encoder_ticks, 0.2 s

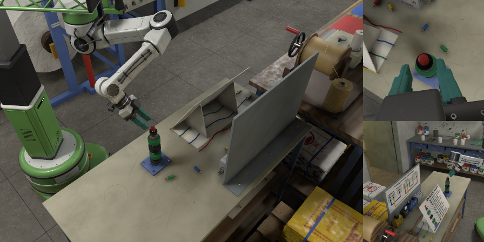R joints 2 107 104 131 -63 -94 -132, 624 -273 277, 64 -5 -76, -7 -100 0, 40. Torso joints 497. Base. Camera 854 -1180 1231, -6 70 -72, 100 9 0
2076,3270,3233,3541,1329,978,548,40,497,0,0,2048

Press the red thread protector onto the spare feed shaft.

2138,3276,3208,3585,1275,917,463,40,497,0,0,2048
